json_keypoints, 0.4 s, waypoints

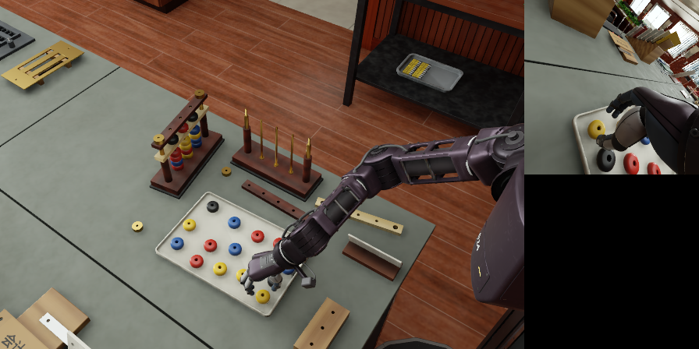R 512 13 55, 0 0 -100, 95 31 0, 38, tips 12 14 105, 20 65 105, 5 64 105, -8 34 56, -18 33 50. Base. Camera 366 533 1061, 18 -64 -75, -97 -26 -1
{"arm": {"points": [512.3, 12.3, 174.9, 484.6, 3.8, 54.9, 539.8, 21.6, 54.9], "thumb": [12.5, 14.1, 104.5], "index": [20.2, 64.8, 105.4], "middle": [5.1, 64.5, 105.3], "ring": [-8.2, 33.9, 55.9], "little": [-17.8, 32.7, 50.2]}, "base": [0.0, 0.0, 0.000]}

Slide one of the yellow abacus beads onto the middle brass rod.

{"arm": {"points": [512.0, 12.2, 165.0, 484.4, 3.7, 45.0, 539.7, 21.4, 45.1], "thumb": [12.6, 14.0, 104.5], "middle": [5.1, 64.4, 105.3], "ring": [-8.2, 33.8, 56.0], "little": [-17.2, 32.7, 50.5]}}
